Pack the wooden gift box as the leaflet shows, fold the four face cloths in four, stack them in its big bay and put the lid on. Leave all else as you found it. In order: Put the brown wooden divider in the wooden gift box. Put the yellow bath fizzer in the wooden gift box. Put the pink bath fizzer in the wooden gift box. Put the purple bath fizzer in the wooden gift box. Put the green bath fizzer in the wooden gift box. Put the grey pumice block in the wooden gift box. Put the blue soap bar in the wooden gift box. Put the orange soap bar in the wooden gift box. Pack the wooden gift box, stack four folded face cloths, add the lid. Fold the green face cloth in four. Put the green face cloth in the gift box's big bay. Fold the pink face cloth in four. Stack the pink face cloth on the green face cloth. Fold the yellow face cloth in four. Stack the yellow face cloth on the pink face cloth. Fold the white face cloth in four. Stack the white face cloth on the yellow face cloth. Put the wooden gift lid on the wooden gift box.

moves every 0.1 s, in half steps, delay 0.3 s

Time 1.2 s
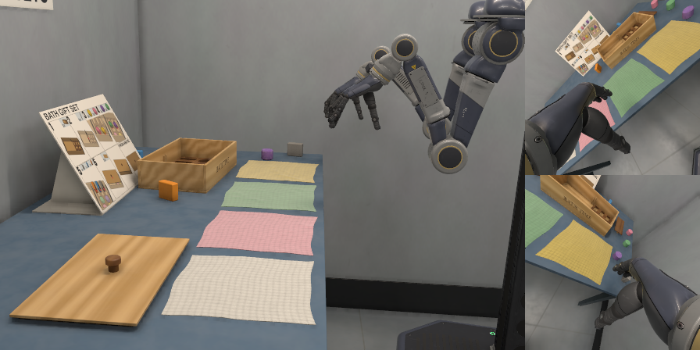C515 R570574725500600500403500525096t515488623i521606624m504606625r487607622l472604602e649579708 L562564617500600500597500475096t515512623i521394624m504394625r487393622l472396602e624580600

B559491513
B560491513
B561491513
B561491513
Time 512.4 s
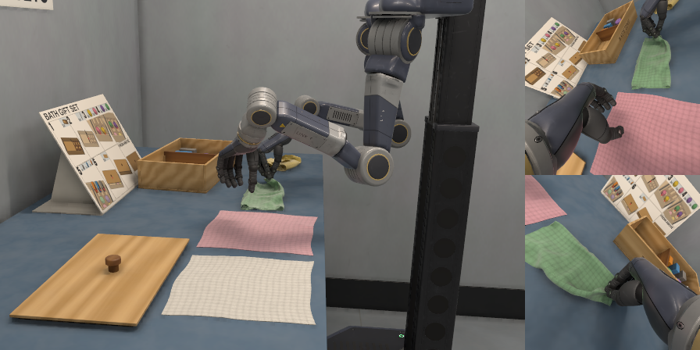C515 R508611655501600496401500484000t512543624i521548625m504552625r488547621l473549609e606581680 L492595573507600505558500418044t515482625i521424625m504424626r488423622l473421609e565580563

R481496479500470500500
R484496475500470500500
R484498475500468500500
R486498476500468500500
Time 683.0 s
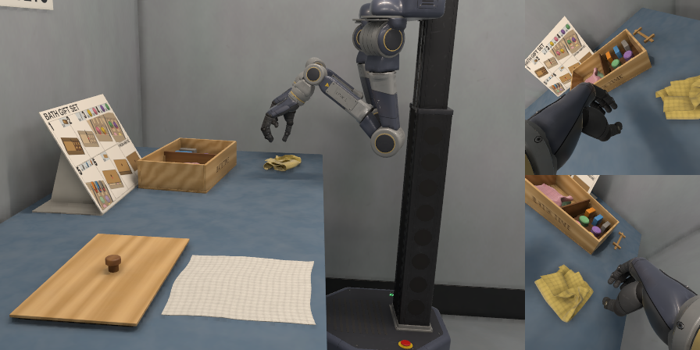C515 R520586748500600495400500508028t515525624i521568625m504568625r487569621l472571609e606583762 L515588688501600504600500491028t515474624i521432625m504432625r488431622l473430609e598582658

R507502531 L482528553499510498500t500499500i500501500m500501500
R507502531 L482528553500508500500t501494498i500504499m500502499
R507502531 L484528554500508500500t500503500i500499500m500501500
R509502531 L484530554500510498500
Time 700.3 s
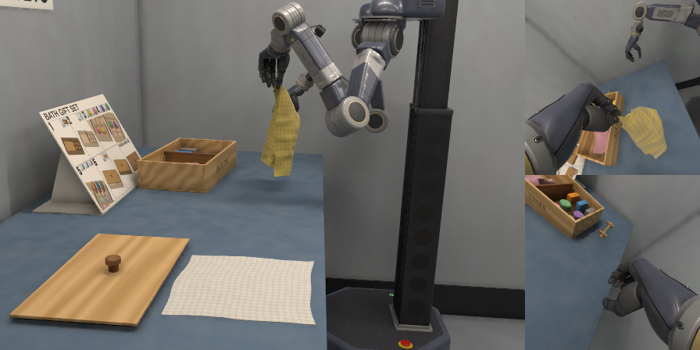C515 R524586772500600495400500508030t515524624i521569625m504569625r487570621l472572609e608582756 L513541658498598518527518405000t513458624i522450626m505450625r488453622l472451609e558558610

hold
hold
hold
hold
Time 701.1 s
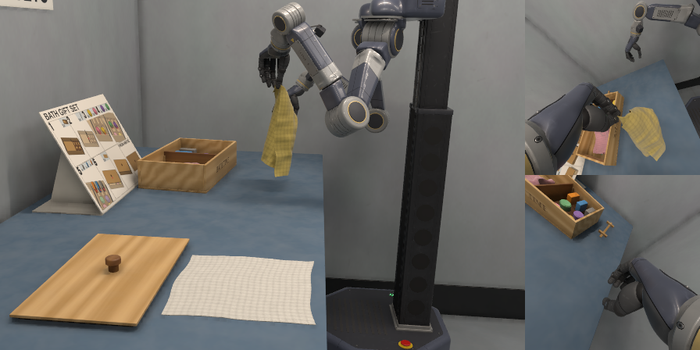C515 R524586772500600495400500508030t515524624i521569625m504569625r487570621l472572609e608582756 L513541658498598518527518405000t513458624i522450626m505450625r488453622l472451609e558558610

hold
hold
hold
hold
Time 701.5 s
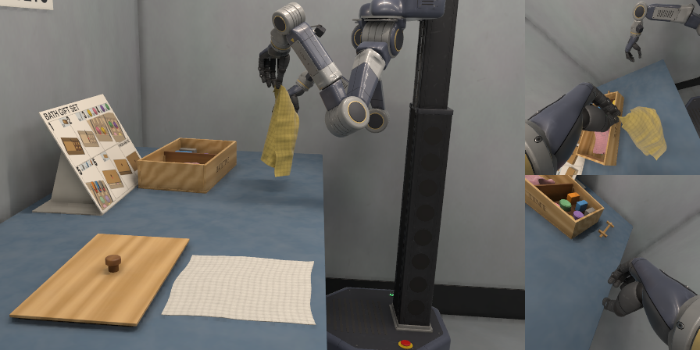C515 R524586772500600495400500508030t515524624i521569625m504569625r487570621l472572609e608582756 L513541658498598518527518405000t513458624i522450626m505450625r488453622l472451609e558558610

hold
hold
hold
hold
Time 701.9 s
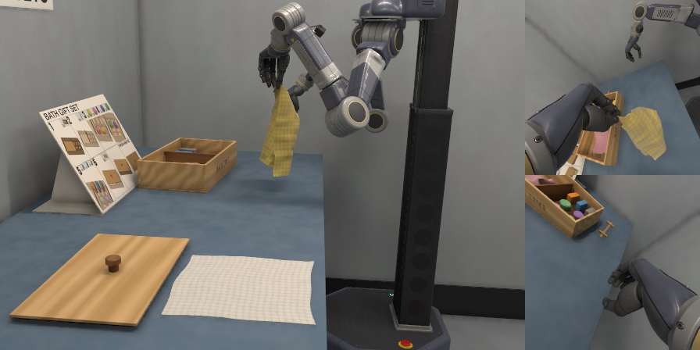C515 R524586772500600495400500508030t515524624i521569625m504569625r487570621l472572609e608582756 L513541658498598518527518405000t513458624i522450626m505450625r488453622l472451609e558558610

hold
hold
hold
hold
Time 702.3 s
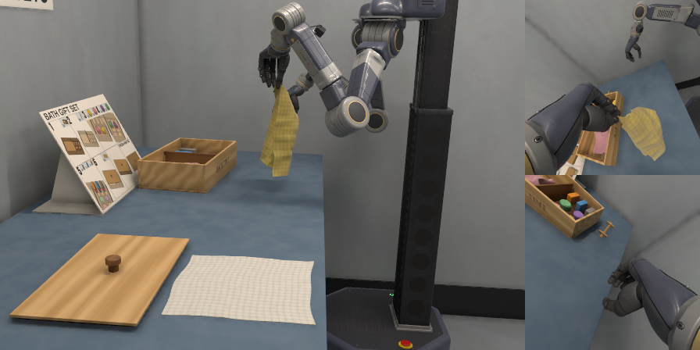C515 R524586772500600495400500508030t515524624i521569625m504569625r487570621l472572609e608582756 L513541658498598518527518405000t513458624i522450626m505450625r488453622l472451609e558558610

hold
hold
hold
hold
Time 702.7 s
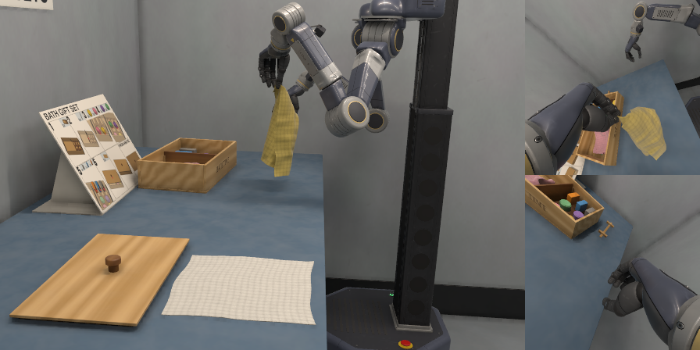C515 R524586772500600495400500508030t515524624i521569625m504569625r487570621l472572609e608582756 L513541658498598518527518405000t513458624i522450626m505450625r488453622l472451609e558558610

hold
hold
hold
hold
hold
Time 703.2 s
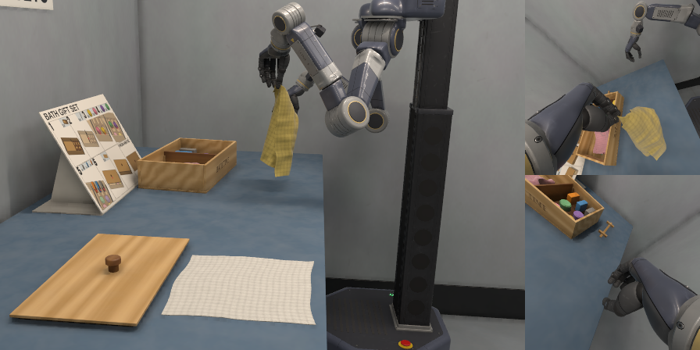C515 R524586772500600495400500508030t515524624i521569625m504569625r487570621l472572609e608582756 L513541658498598518527518405000t513458624i522450626m505450625r488453622l472451609e558558610

hold
hold
hold
hold
hold
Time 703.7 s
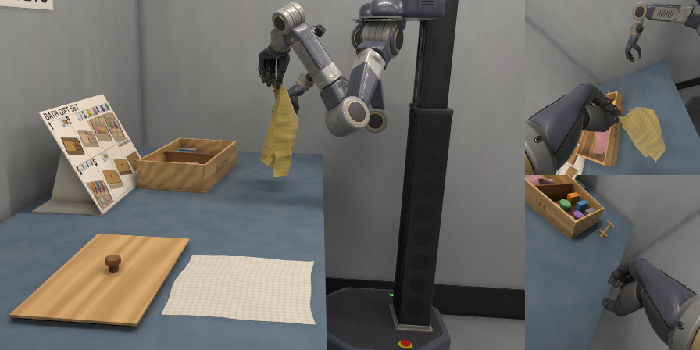C515 R524586772500600495400500508030t515524624i521569625m504569625r487570621l472572609e608582756 L513541658498598518527518405000t513458624i522450626m505450625r488453622l472451609e558558610

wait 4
L503506495
R504500501 L505512489e518502492
R507500504 L509516482502500500500e535502484
R507500504 L513520474506498501500e543504484
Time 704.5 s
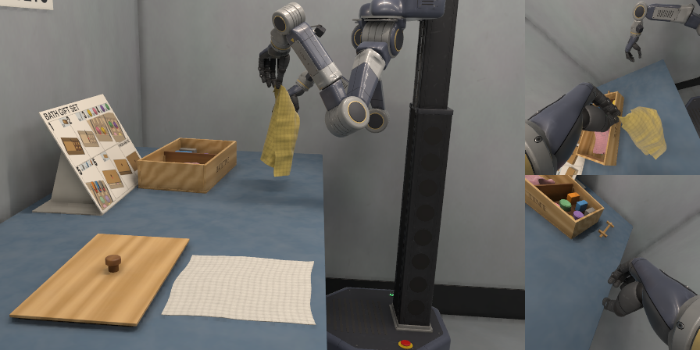C515 R524586772500600495400500508030t515524624i521569625m504569625r487570621l472572609e608582756 L513541658498598518527518405000t513458624i522450626m505450625r488453622l472451609e558558610

R507500504 L513522472506498501500e547508485
R507498506 L511522472504498501500e545504487
R507498506 L511520472504498501500e545502487
R507500506 L510522476504498501500e544502489
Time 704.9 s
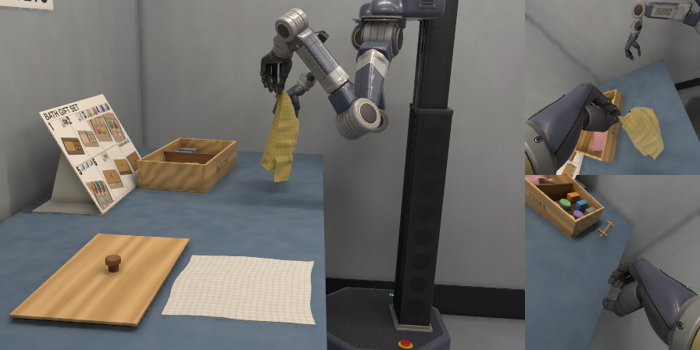C515 R525586773500600495400500508030t515524624i521569625m504569625r487570621l472572609e609582755 L515545654498598521528520406000t513458624i522450626m505450625r488453622l472451609e565559608

R507500504 L509524490502498500500e535500490
R507500504 L504526507e529498491
R507500506500498500500 L500528523496500499500e520496493
R507500506 L500528531494500499500e510502501
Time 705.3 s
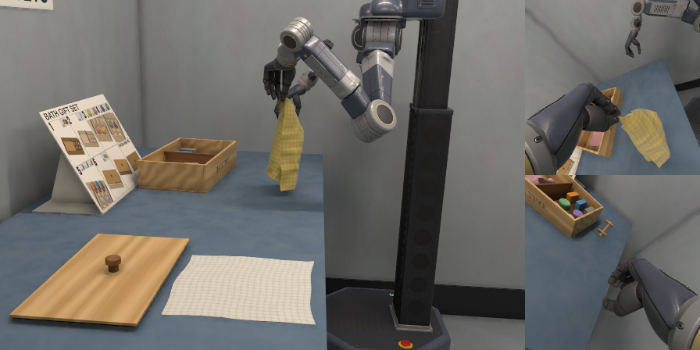C515 R527586774500600495400500508030t515524624i521569625m504569625r487570621l472572609e609582755 L517550648497597523529523407000t513458624i522450626m505450625r488453622l472451609e575560605

R507500504 L502528533494500499500
R507500504 L499530535496500499500
R507500506 L499530537496500499500
R507500506 L498530539494500499500
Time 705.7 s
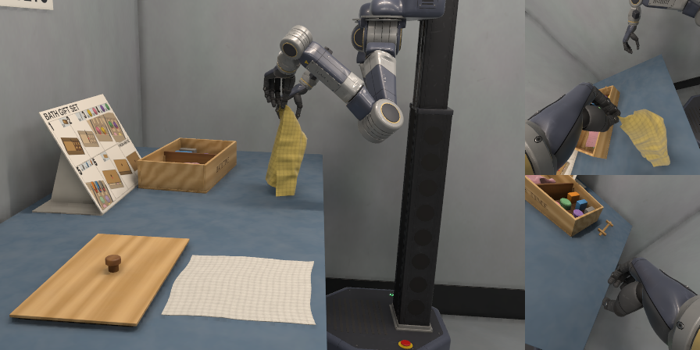C515 R528585775500600496400500507030t515524624i521569625m504569625r487570621l472572609e609582754 L517556653498598521529520407000t513458624i522450626m505450625r488453622l472451609e579560604

R507500506 L496528540494502500500
R507498504 L493526544494504500500
R507498504 L491526545494504499500
R507500506 L492526547496504499500
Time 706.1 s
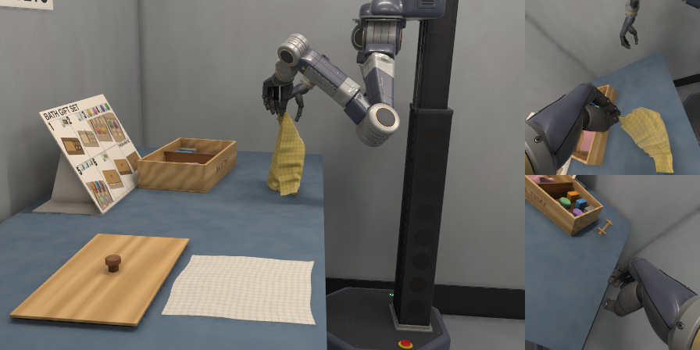C515 R529585776500600496400500508030t515524624i521569625m504569625r487570621l472572609e610582754 L516562661499599517529516406000t513458624i522450626m505450625r488453622l472451609e578563607

R507500506 L492526547496502499500e480502507
R507500506 L492526547494504499500
R507500504 L491526545494504500500
R507500504 L491526545496504501500
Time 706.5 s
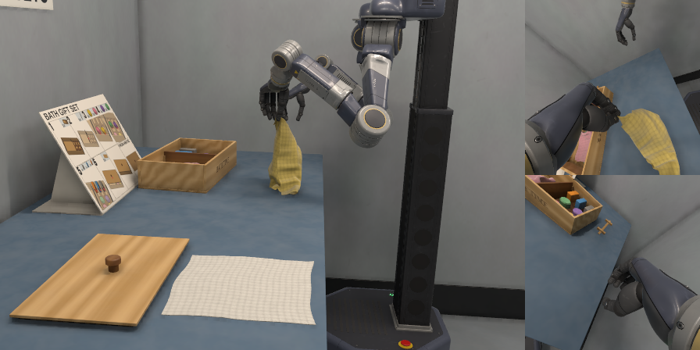C515 R530584777500600495400500507030t515524624i521569625m504569625r487570621l472572609e610581753 L514568671500599513526512404000t513458624i522450626m505450625r488453622l472451609e574564610

R507500504 L492528546496504499500e476510523
R507500504 L492528546494504499500e475510525
R507500506 L491530543496504501500e476506521
R507498506 L492534541496504501500e480504515
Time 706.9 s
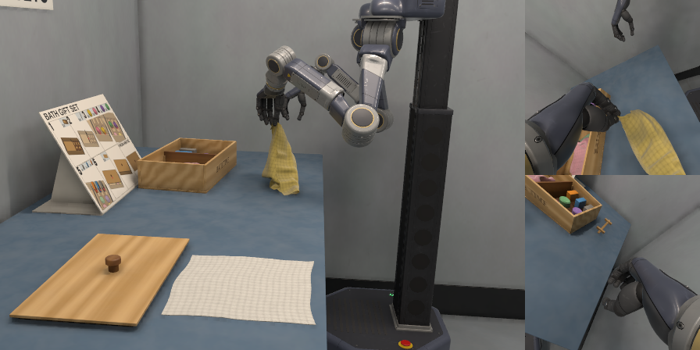C515 R532584778500600496400500508030t515524624i521569625m504569625r487570621l472572609e610581753 L512574681502600509524508403000t513458624i522450626m505450625r488453622l472451609e568564612

R507498504 L493534542496504499500
R505500503 L493532542496506499500
R507500504 L493534542496506501500
R507500504 L492534541496504501500
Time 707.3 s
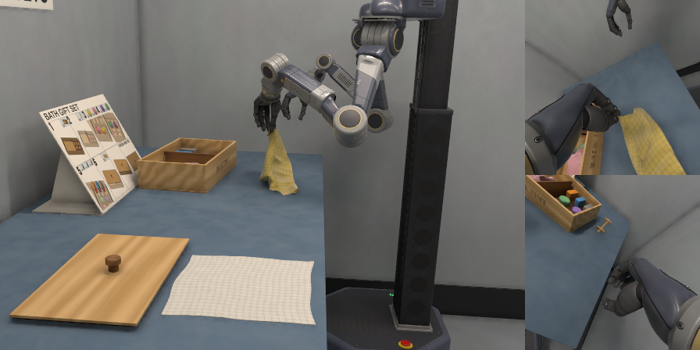C515 R533584779500600496400500507030t515524624i521569625m504569625r487570621l472572609e610582752 L510581691503600504521504402000t513458624i522450626m505450625r488453622l472451609e562566617

R507500504 L492534541496504499500
R507500506 L492534539494506499500
R507500506 L492532539496506501500
R507500504 L492532539496504501500
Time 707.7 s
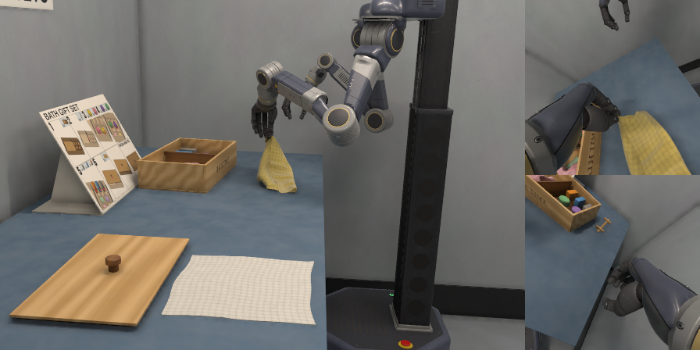C515 R534583779500600495400500507030t515524624i521569625m504569625r487570621l472572609e610582752 L508588700504600501517500401000t513458624i522450626m505450625r488453622l472451609e556566621

R507498504 L493532537496504501500
R507498504 L491528537498506501500
R507500504 L491526535500506500500
R507500504 L491526535500506500500
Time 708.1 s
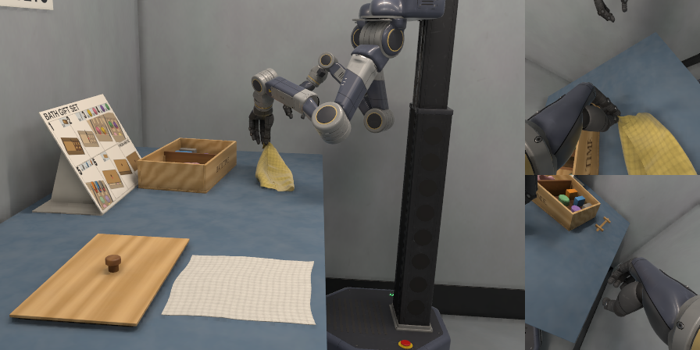C515 R535583780500600495400500508030t515524624i521569625m504569625r487570621l472572609e610581752 L505595708504600496513496401000t513458624i522450626m505450625r488453622l472451609e550565626

R507500504 L491526535500506502500
R507498506 L489526534498504501500e476490521
R507498504 L490526532498504500500
R507500504 L492526533500506500500
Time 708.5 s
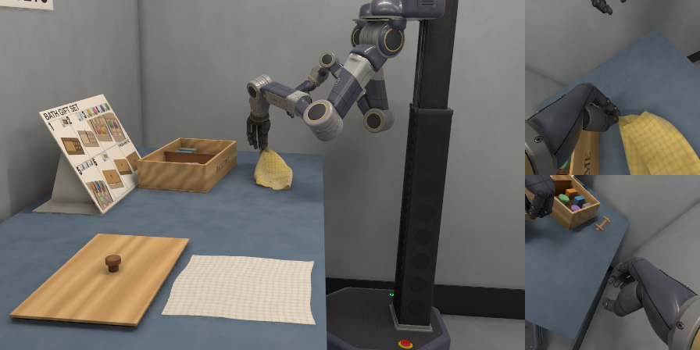C515 R536582781500600496400500507030t515524624i521569625m504569625r487570621l472572609e610581751 L503601716504600495508495400000t513458624i522450626m505449625r488453622l472451609e545564631

R507500504 L492524533500506502500
R507500504 L492522531500506502500
R507500504 L494520525500506500500
R507500504 L495518521500504500500
